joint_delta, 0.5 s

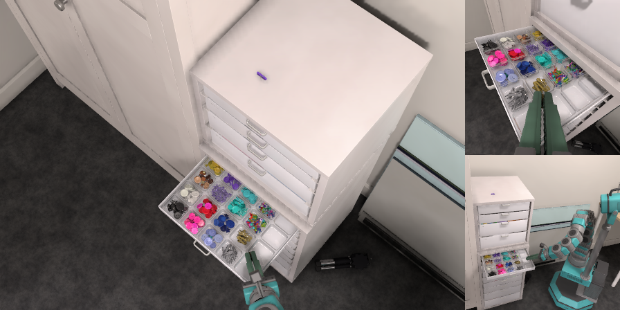R joints -86 2 8 28 102 -24 108, 375 440 73, 81 13 -57, 16 -99 0, 3. Torso joints 211. Camera 37 459 1602, 38 0 -93, -7 -100 -3

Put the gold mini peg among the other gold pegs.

R564518504493460522494497
